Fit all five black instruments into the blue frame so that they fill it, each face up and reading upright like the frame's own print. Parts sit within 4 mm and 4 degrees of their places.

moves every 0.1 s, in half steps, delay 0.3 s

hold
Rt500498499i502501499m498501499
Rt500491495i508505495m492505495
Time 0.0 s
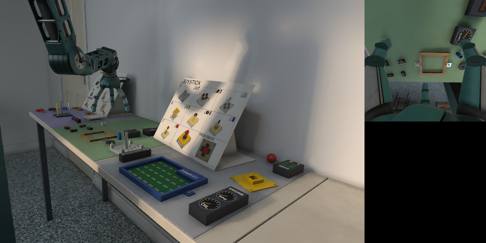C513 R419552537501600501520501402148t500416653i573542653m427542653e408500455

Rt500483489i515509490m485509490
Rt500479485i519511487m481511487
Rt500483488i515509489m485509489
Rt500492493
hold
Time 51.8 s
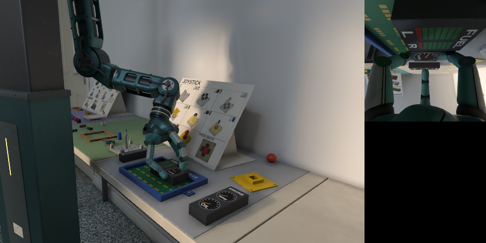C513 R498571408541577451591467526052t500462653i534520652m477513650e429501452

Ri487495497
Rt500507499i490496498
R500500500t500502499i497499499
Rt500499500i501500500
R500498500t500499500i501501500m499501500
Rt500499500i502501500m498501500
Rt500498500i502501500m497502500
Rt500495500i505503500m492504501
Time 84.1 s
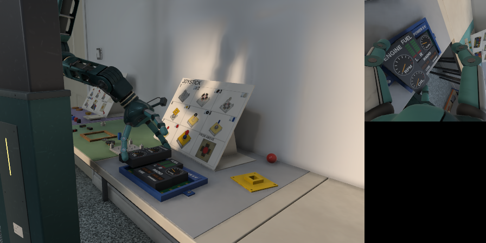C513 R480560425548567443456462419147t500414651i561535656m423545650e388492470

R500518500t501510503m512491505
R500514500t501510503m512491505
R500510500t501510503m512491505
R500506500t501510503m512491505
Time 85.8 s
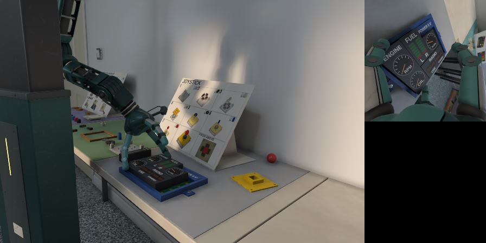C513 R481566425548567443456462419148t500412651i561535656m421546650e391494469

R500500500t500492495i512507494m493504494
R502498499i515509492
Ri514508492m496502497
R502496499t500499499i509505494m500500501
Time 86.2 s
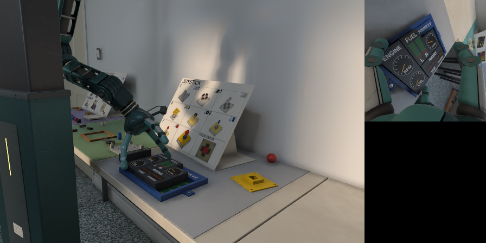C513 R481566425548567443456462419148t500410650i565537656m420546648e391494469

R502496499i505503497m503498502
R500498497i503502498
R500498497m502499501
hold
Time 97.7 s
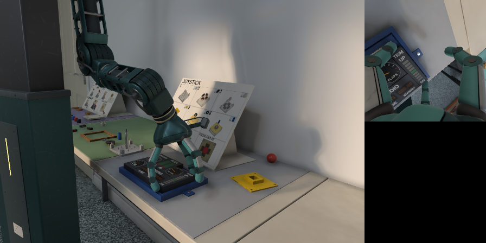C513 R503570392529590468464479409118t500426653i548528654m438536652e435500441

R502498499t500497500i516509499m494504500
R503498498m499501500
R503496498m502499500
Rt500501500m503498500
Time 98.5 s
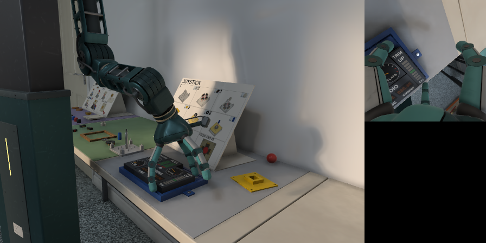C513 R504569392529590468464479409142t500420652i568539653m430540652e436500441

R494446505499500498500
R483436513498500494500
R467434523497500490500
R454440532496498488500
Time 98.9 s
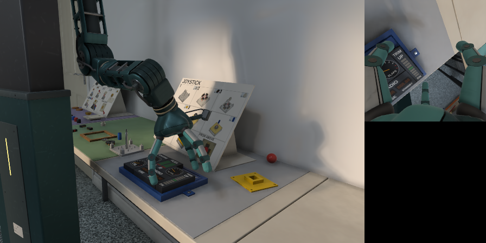C513 R504563391529590468463479409141t500421652i568539653m432540652e435500441

R446448541494498489500
R441454545496498491500
R446462541497500490500
R456470534498500491500
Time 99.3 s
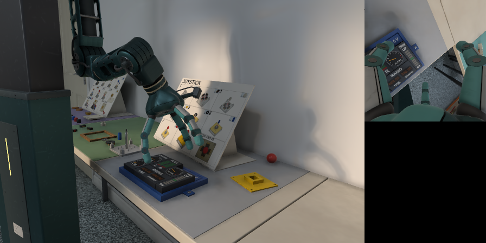C513 R498550396535587466463480409141t500421652i568539653m432540652e428501449

R468478524498500494500
R479486516
R488494507499500498500
R496498501
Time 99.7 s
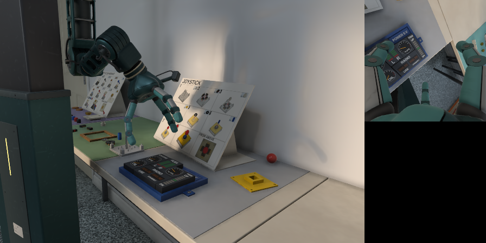C513 R487541405541584464462480410141t500421652i568539653m432540652e418501461

hold
hold
hold
hold
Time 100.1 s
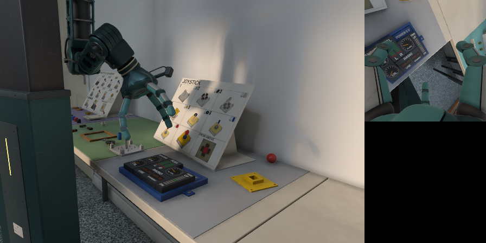C513 R484539407543583463462480410141t500421652i568539653m432540652e415500465

hold
hold
hold
hold
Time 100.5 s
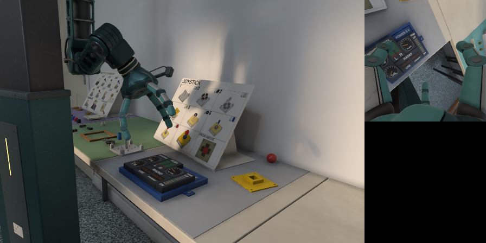C513 R484539407543583463462480410141t500421652i568539653m432540652e415500465

hold
hold
hold
hold
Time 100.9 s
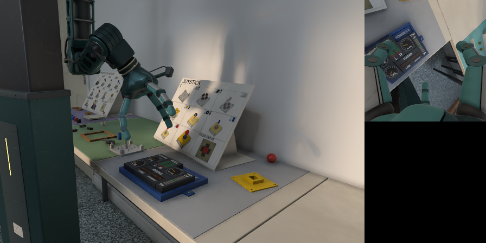C513 R484539406543583463462480410141t500421652i568539653m432540652e415500465

hold
hold
hold
hold
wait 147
done
